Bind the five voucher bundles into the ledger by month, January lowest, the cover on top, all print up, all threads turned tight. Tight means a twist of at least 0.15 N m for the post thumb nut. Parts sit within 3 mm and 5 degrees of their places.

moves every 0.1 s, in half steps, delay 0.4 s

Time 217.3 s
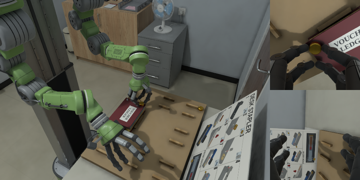C540 R495644339564557448444581520114t518435647i518565647m482565647r482435646e391627410 L503662430500600500412500453025t519520647i518479647m482491643r482509643e452612486

Lm500495502r500505502
Lr500504501
Lm500498501
hold
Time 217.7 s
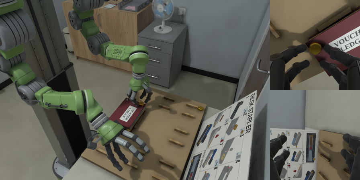C540 R495644339564557448444581520114t518435647i518565647m482565647r482435646e391627410 L503662430500600500412500453034t519525646i518475647m482480645r482520645e452612486

hold
L492496497500454500500
L487494492500406500500
L486494486500382500500
L488496484500380500500
L495498483500380500500
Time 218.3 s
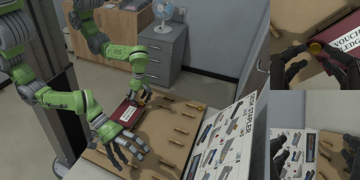C540 R495644339564557448444581520114t518435647i518565647m482565647r482435646e391627410 L503662430500600500412500453034t519525647i518475647m482476647r482524647e452612486

L497498483500380500500
L501498484500380500500
L505500485500380498500
L508500487500382498500e513514484
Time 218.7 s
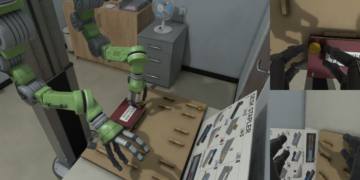C540 R495643339564557448444581520114t518435647i518565647m482565647r482435646e391627410 L501661427500600501466501406034t519525647i518475647m482476647r482525647e453616484

L510500487500380498500e511504486
L512500492500380500500e510500487
L515498494498380500500e512500490
L516498501498382500500e509500493
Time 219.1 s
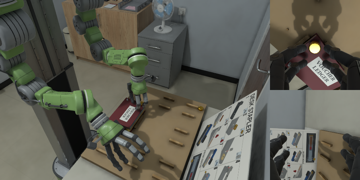C540 R495644339564557448444581520114t518435647i518565647m482565647r482435646e391627410 L501661424500600501547501412034t519525647i518475647m482476647r482525647e455620481

L518498503500382498500e509498493
L515500507500380498500e509498497
L515500509500380500500e507500497
L512500512500380500500e504500501
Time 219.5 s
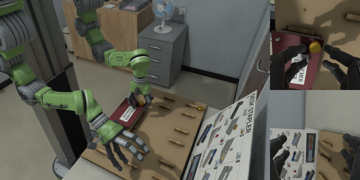C540 R495644339564557448444581520114t518435647i518565647m482565647r482435646e391628410 L504661421500600501597500477034t519525647i518475647m482476647r482525647e457621478

L512498514500380500500e503500505
L507498517500380498500e499500508
L503498519500380498500e496502510
L499500520500380500500e494502511
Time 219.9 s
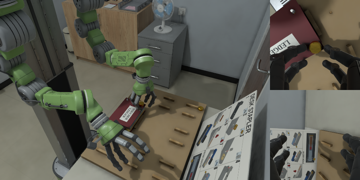C540 R495644339564557448444581520114t518435647i518565647m482565647r482435646e391628410 L507661422500600500582500557034t519525647i518475647m482476647r482525647e459621477

L495500519500382500500e492502513
L493500519500382500500e490502511
L489500516500380498500e488502510
L486500514500380498500e488502512
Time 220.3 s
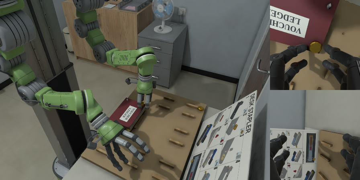C540 R495644339564557448444581520114t518435647i518565647m482565647r482435646e391628410 L509661425500600501511499599034t519525647i518475647m482476647r482525647e459621479

L484500512500380500500e488506512
L483502507500380500500
L483504505500388500500t500497500i500503500m500503500r500497500
L488502502500428500500t500495500i500505500m500505500r500495500
